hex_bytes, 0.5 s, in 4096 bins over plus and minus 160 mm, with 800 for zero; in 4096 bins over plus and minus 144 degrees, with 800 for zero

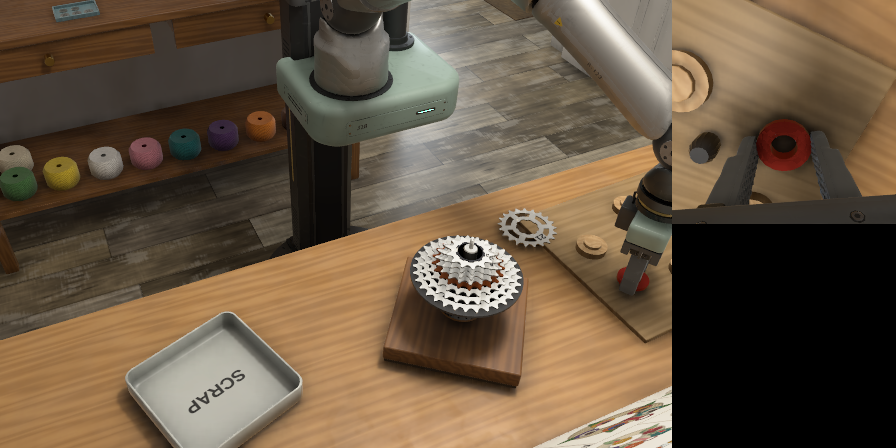R 416 684 666, 0 100 0, -57 0 -82, 41. Base. Camera 711, 0 66 75, 100 0 0

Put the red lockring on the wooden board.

8037FF8247FC7FB8017D2800800800
